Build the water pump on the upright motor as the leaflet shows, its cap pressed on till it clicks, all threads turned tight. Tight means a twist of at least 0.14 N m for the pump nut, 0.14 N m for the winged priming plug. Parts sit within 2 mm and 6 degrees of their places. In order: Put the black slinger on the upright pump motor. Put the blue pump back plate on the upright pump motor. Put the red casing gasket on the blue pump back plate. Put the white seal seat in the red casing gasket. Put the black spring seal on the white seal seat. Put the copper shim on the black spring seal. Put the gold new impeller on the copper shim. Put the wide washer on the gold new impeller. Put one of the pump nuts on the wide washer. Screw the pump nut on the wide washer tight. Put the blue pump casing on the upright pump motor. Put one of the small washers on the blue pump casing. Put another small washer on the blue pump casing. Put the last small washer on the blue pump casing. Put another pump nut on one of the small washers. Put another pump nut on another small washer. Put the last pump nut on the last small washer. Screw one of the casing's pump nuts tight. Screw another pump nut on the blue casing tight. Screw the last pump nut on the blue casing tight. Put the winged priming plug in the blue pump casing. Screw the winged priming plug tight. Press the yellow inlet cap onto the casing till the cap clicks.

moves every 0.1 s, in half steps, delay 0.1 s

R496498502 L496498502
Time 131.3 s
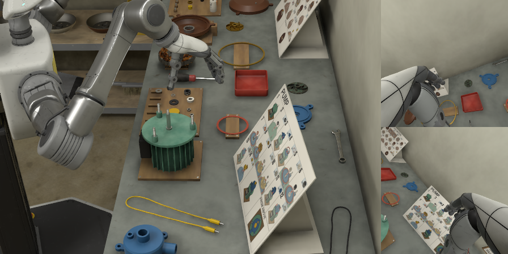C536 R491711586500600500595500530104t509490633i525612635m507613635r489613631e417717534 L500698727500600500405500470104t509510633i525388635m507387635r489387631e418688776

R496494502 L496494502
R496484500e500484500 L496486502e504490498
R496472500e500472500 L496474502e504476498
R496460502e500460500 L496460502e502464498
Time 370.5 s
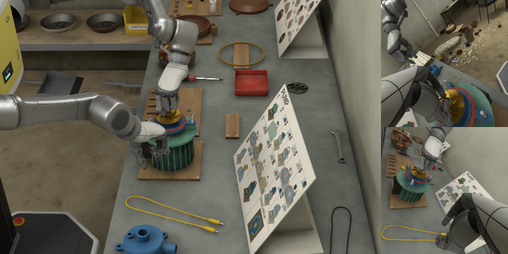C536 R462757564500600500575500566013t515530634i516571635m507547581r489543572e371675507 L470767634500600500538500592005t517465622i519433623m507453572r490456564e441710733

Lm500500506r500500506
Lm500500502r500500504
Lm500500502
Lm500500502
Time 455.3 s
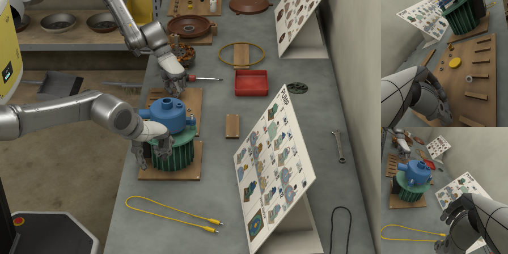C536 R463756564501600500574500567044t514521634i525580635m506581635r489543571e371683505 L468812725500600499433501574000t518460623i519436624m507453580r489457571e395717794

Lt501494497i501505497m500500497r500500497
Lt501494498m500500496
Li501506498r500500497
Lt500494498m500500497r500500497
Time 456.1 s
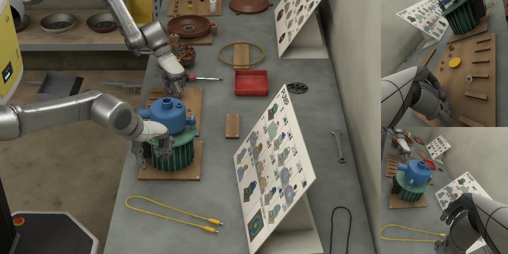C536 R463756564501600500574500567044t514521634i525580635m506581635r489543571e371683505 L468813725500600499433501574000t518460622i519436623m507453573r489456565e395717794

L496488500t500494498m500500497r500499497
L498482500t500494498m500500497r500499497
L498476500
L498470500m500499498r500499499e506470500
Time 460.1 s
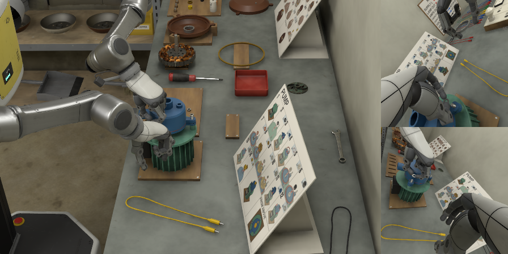C536 R463756564501600500574500567044t514521634i525580635m506581635r489543571e370683505 L459766619508599511416501555000t518460623i519436624m507452568r489454561e444711717

L496524504496502494500t500494498
L496520504t500494498
L498516504t500494498
L498512502t500497499i500503499
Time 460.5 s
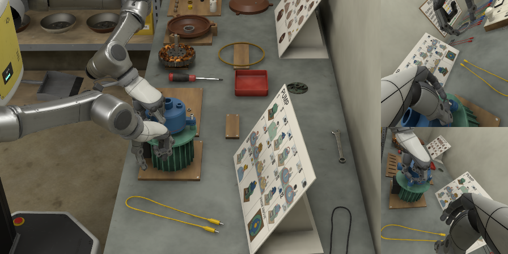C536 R463756564501600500574500567044t514521634i525580635m506581635r489543571e370683505 L459770619512599509417505556000t518460623i519436624m507451567r489453560e443715718

L498506502t500500499i500501500
Lt500501500i500499500
hold
Lt500502500i500498500
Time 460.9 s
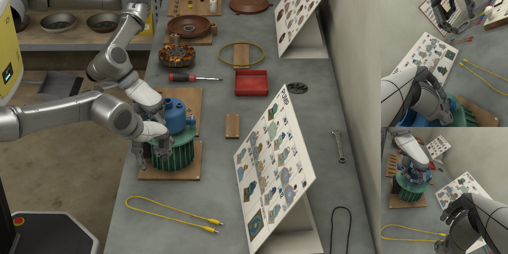C536 R463756564501600500574500567044t514521634i525580635m506581635r489543571e370683505 L459772619512599509417505556001t518461623i519435624m507451567r489453560e443716718

Li500498500
Lt499505500i499495500m500500501r500500501
Lt499507500i499495500m500501506r500501502
Li499497500r500503508
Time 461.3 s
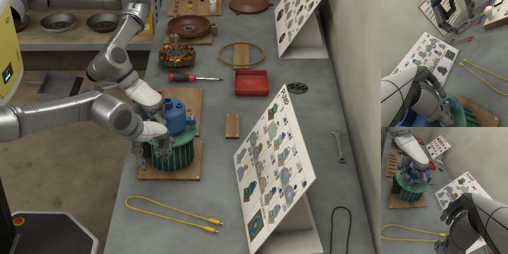C536 R463756564501600500574500567044t514521634i525580635m506581635r489543571e370683505 L459772619512599509417505556008t517465622i518431624m507452569r489454560e443716718

Lm500500506r500504509
Lt500501500m500500506r500502511
Lm500500506r500499509
Lm500501504r500499507
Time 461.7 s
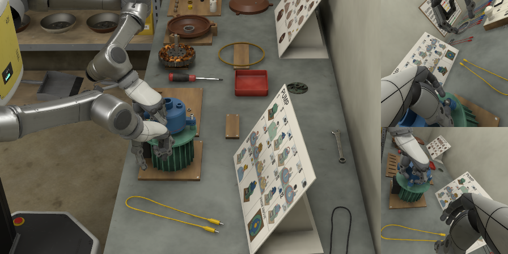C536 R463756564501600500574500567044t514521634i525580635m506581635r489543571e370683505 L459772619512599509417505556011t517469622i518430624m507452578r489457572e443716718

Lm500500502r500499505
Lm500500501
L498492502m500500501e500492498
L500476502r500499501e502480498
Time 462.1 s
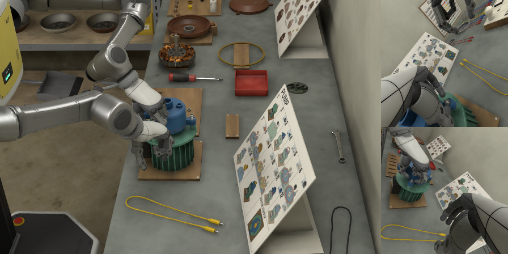C536 R463756564501600500574500567044t514521634i525580635m506581635r489543571e371683505 L459771619512599509417505556011t517469622i518429624m507453580r489457576e443715718

L500456502r500500498e504466498
L496438502r500500495
L496424502
L496422504r500500497
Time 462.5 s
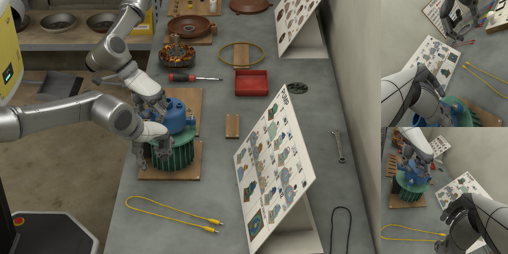C536 R463756564501600500574500567044t514521634i525580635m506581635r489543571e370683505 L459758619512599509417505556011t517469622i518429624m507453580r489456572e444707718

L498436526498496502500
L499460560492492506500
L497480592486490508500e484502602
L498492610484488510500e474506620
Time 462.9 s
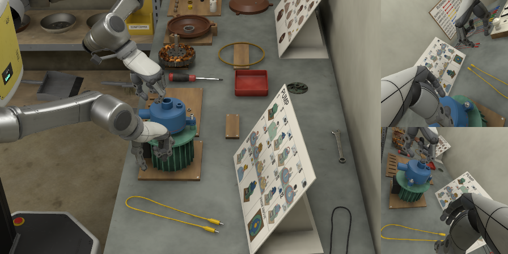C536 R463756564501600500574500567044t514521634i525580635m506581635r489543571e370683505 L459750632507600502414505551011t517469622i518429624m507453580r489456571e442703731

L498496616484486512500
L496498616482486512500
L496502614482486510500
L496510614484488510500
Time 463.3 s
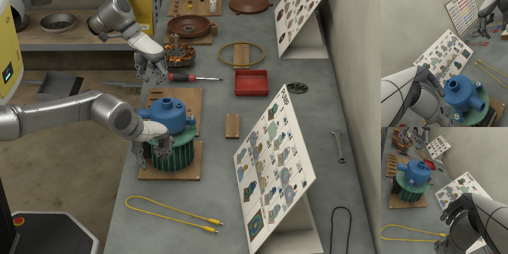C536 R463756564501600500574500567044t514521634i525580635m506581635r489543571e370683505 L458750653501600491409505542011t517469622i518429624m507453580r489456571e432706758

L498526610484488510500e420516615
L498546604482486510500e414526605
L498562596480484510500e411538591
L497576586480484508500e413544577
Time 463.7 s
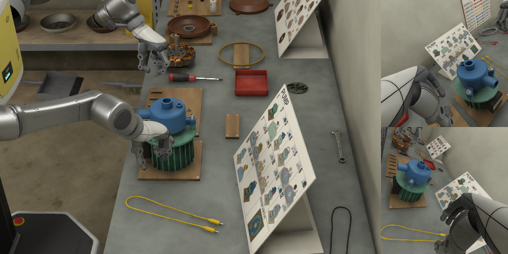C536 R463756564501600500574500567044t514521634i525580635m506581635r489543571e370683505 L458759674495597478405503532011t517469622i518429624m507453580r489456571e414711781

L497582580480486506500e415542565
L497584580480486506500
L495582580480486506500
L495582580480486504500
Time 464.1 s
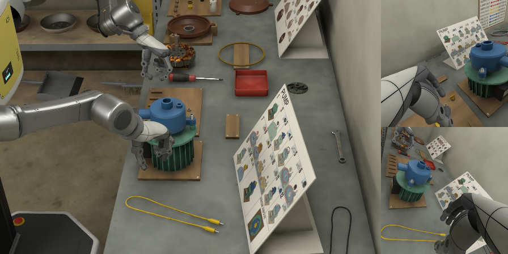C536 R463756564501600500574500567044t514521634i525580635m506581635r489543571e370683505 L458776690493593463403502522011t517469622i518429624m507453580r489456571e395719794

L495584578480486504500
L497584578480486504500
L497582578480486504500
L495580576480486502500
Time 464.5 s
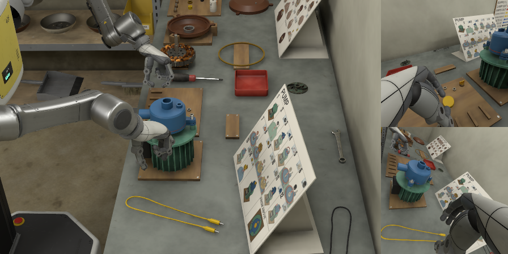C536 R463756564501600500574500567044t514521634i525580635m506581635r489543571e370683505 L457795708495585448401501511011t517469622i518429624m507453580r489456571e379726800

L495568564484488502500
L497550546488492500500
L498528524492494500500
L498512510
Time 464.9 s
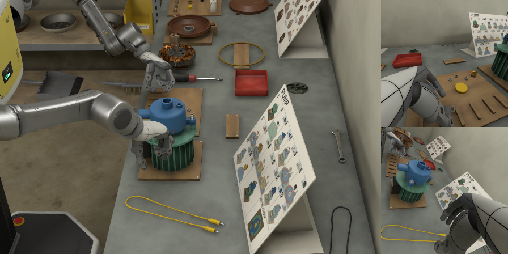C536 R463756564501600500574500567044t514521634i525580635m506581635r489543571e371683505 L457804716497581441400501506011t517469622i518429624m507453580r489456571e371733801

hold
hold
hold
L498510490
L496520480
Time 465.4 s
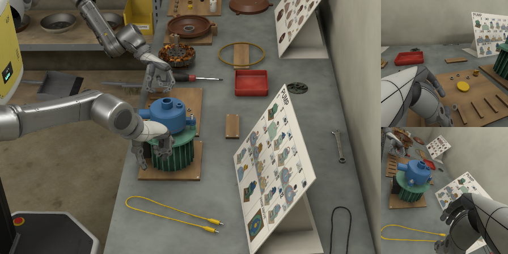C536 R463756564501600500574500567044t514521634i525580635m506581635r489543571e371683505 L457805716497581441400501505011t517469622i518429624m507453580r489456571e370734801

L496526476502500500500
L498524478
L498522482
L498516486
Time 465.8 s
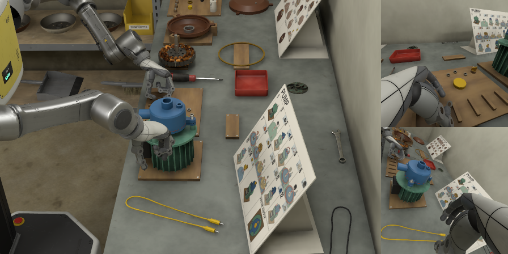C536 R463756564501600500574500567044t514521634i525580635m506581635r489543571e371683505 L457810712497581442400500506011t517469622i518429624m507453580r489456571e371741798

L498508492
hold
hold
Lt500498500i500502500
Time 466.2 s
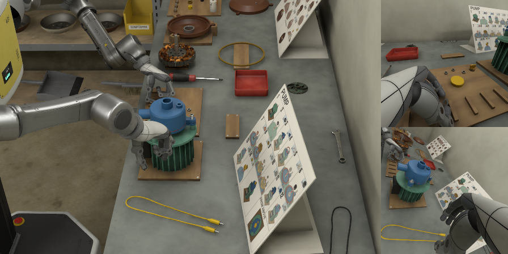C536 R463756564501600500574500567044t514521634i525580635m506581635r489543571e371683505 L457812710497581442400500506011t517468622i518430624m507453580r489456571e371743798

Lt501495500i501505500
Lt501495500i501505500
Lt501495500i501506500
Lt501495500i500505500
Lt501495500i500505500
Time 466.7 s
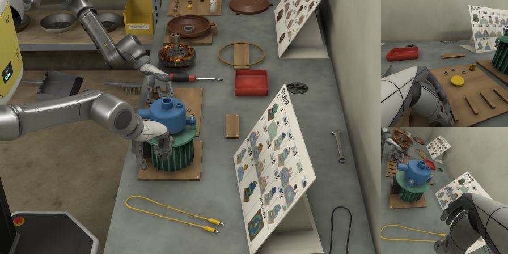C536 R463756564501600500574500567044t514521634i525580635m506581635r489543571e371683505 L457812710497581442400500505003t517463623i519435624m507453580r489456571e371743798

Lt500499499i500501499
Lt501496499i501504498m500500499r500500499
Lt500495498i501505497m500500496r500500497
Lt500497499i500503499r500500497
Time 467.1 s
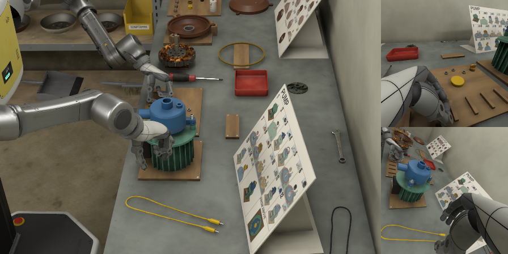C536 R463756564501600500574500567044t514521634i525580635m506581635r489543571e371683505 L457812710497581442400500505000t518462622i519437623m507453579r489456571e371743798

Lt500497499i500502499m500500497r500500497
Lt500497499m500500497r500500497
Lt500497499r500499497
hold
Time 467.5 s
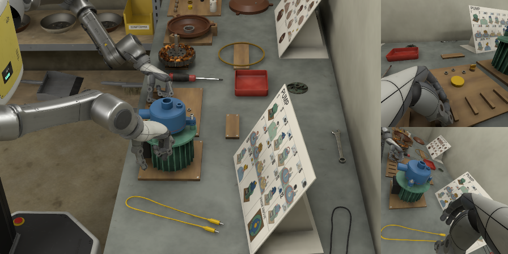C536 R463756564501600500574500567044t514521634i525580635m506581635r489543571e371683505 L457812710497581442400500505000t518462622i519437623m507453574r489456566e371743798

L498492500
L498486500
L498480500t500498499
L498476500e508478506
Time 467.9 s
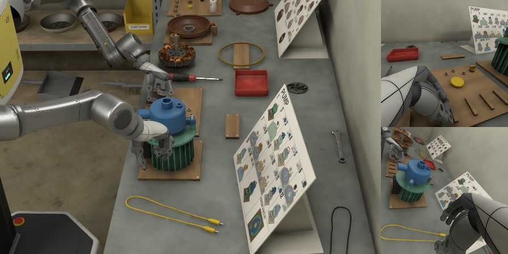C536 R463756564501600500574500567044t514521634i525580635m506581635r489543571e371683505 L456810710497581442400500505000t518461622i519437623m507453574r489455565e371741798

L498468498e512472506
L500460496500502500500
L504456488502508500500
L510454478504516500500
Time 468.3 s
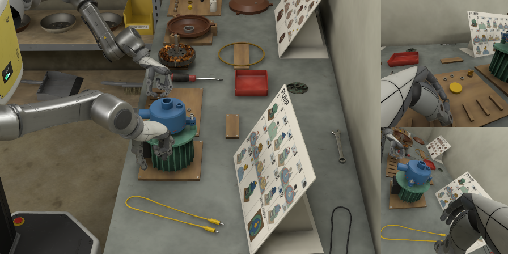C536 R463756564501600500574500567044t514521634i525580635m506581635r489543571e371683505 L457801708495582443400500509000t518461622i519437623m507453574r489455565e374734800

L517444460508526498500
L523430446510532498500
L525420438512536498500t500497499i501503499m500500499
L525416436514538496500t500496499i501504499m500499498r500500499
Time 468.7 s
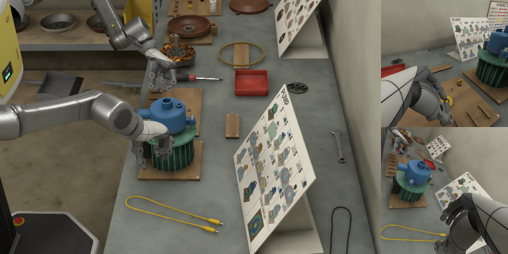C536 R463756564501600499574500567044t514521634i525580635m506581635r489543571e371683505 L461790699486585450404501529000t518461622i519437623m507453574r489455565e391718796

L525414434514540496500t500495499r500499498
L525416436512540496500t500495499i501505498m500499497r500499497
L525416436512538494500t500495498m500500497
L525416436512538492500t500495498i501507497m500500497r500499498
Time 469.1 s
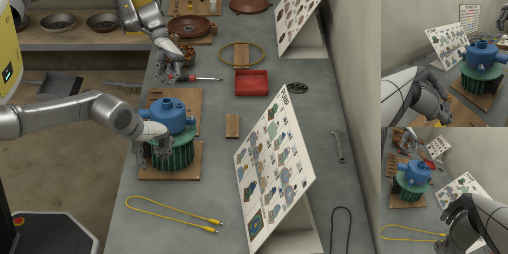C536 R463756564501600499574500567044t514521634i525580635m506581635r489543571e371683505 L467771684476590465418501557000t518460622i519437624m507452570r489454562e408697786

L523418436512538492500t500495498r500499498
L523422438510536492500t500495499
L519434444510536492500
R498498502 L517446446508538492500t500495499i501506497
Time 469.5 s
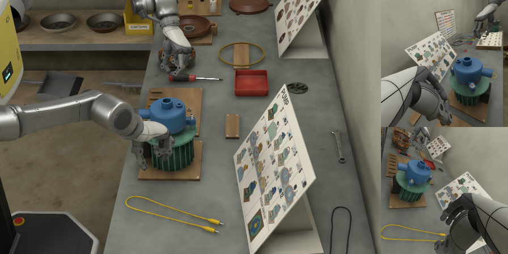C536 R463756564501600500574500567044t514521634i525580635m506581635r489543571e370683505 L472758673474594477434500575000t518461622i519438624m507452568r489453560e419685774

L521456436506536492500t500496499i501505498r500500501e553492431
L527462422506534490500t500495498m500500501
L533476407506534490500t500495498i500505497r500501501
L534490401506534490500t500495498r500501501
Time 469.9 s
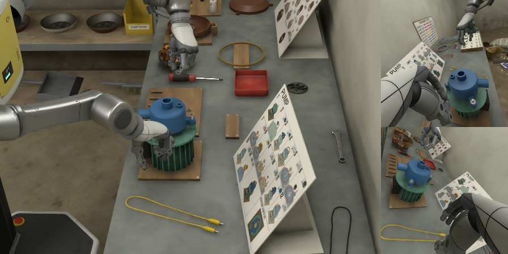C536 R463756564501600500574500567044t514521634i525580635m506581635r489543571e370683505 L479750655476596489458500591000t518461622i519438624m507452569r489454562e430685758

L536500403504536488500t500495498m500500501
L535502409504536486500t500495498e548530389
L527504426502534488500t500495498m500500501r500500501e536524399
L519510442502532488500
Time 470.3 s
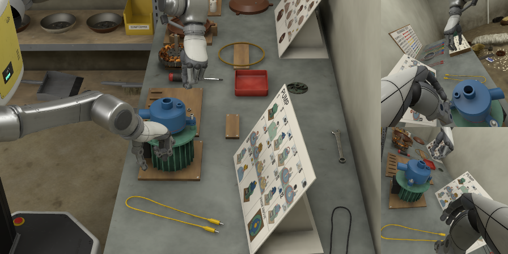C536 R463757564501600500574500567044t514521634i525580635m506581635r489543571e370683505 L485751639481598496480500598000t518461622i519437624m507452570r489454562e440691736

L511538462502530488500
L506564476500530488500
L502564490500524490500t500495499
L500548498500518492500t500495499
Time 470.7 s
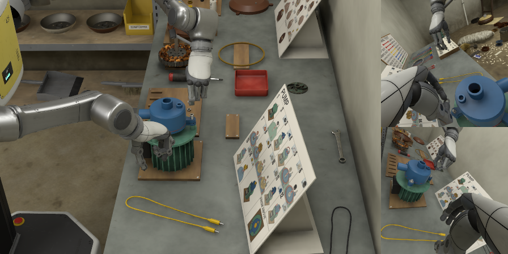C536 R463757564501600500574500567044t514521634i525580635m506581635r489543571e370683505 L488762632488599500502500600000t518461622i519437624m507452570r489454563e443700726

L496524502t500495498
L496506502t500496499i501505498
Lt500498499i501504499m500500501
Lt500498499i501504498m500500502r500501501
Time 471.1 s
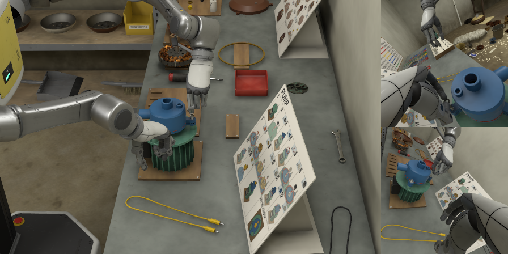C536 R463756564501600500574500567044t514521634i525580635m506581635r489543571e370683505 L488765632490599501506500600000t518461623i519437624m507452570r489454563e443703725

Lt499497499r500501502
Lt499497499m500501502
L498498504
hold
